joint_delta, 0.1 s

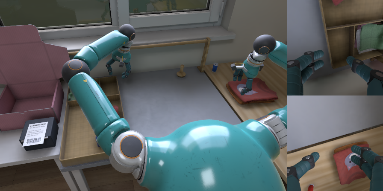R joints 67 98 8 129 108 -111 69, 396 -331 154, 21 -5 -98, 96 -19 21, 65, tips 0 -42 145, 12 41 147, -12 41 146. L joints 143 62 -90 81 -85 100 128, 622 218 145, 14 25 -96, 16 95 27, 47, tips 0 33 146, 12 -31 146, -12 -31 146. Torso joints 264. Base. Camera -226 253 721, 74 -15 -65, -20 -98 0

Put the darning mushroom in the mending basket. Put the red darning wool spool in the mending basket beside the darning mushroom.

R363490651489507462497501t500500500i500500500m500500500 L501485510508499483506499t500500499i500501500m500501500 B500500500
